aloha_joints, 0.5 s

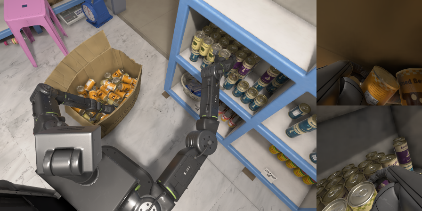R joints 87 10 -65 43 22 -50 123, 831 -117 653, 76 48 -44, 53 -85 0, 62, tips 13 2 104, 20 77 105, 5 76 105, -8 33 55, -18 33 49. L joints 41 64 -100 85 49 4 -10, 405 328 126, 23 13 -97, -54 84 -2, 47, tips 13 -10 105, 20 -70 105, 5 -69 105, -8 -34 48, -18 -34 43. Torso joints 204. Base. Camera 87 -184 1364, 40 21 -89, 58 -81 7
[0.722, 1.109, -1.737, 1.486, 0.848, 0.063, -0.169, 0.58, 0.013, -0.010, 0.105, 0.020, -0.070, 0.105, 0.005, -0.069, 0.105, -0.008, -0.034, 0.048, -0.018, -0.034, 0.043, 1.516, 0.178, -1.128, 0.748, 0.378, -0.878, 2.155, 0.77, 0.013, 0.002, 0.104, 0.020, 0.077, 0.105, 0.005, 0.076, 0.105, -0.008, 0.033, 0.055, -0.018, 0.033, 0.049, 0.204, 0.000, 0.000, 0.000]

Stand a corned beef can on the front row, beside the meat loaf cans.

[0.806, 1.273, -1.716, 1.738, 0.866, -0.066, -0.178, 0.40, 0.016, -0.045, 0.095, 0.018, -0.050, 0.102, 0.004, -0.051, 0.100, -0.008, -0.036, 0.047, -0.017, -0.034, 0.044, 1.456, 0.418, -1.154, 1.247, 0.387, -1.095, 2.264, 0.84, 0.013, -0.002, 0.104, 0.020, 0.080, 0.105, 0.005, 0.080, 0.105, -0.008, 0.033, 0.055, -0.018, 0.033, 0.049, 0.204, 0.000, 0.000, 0.000]
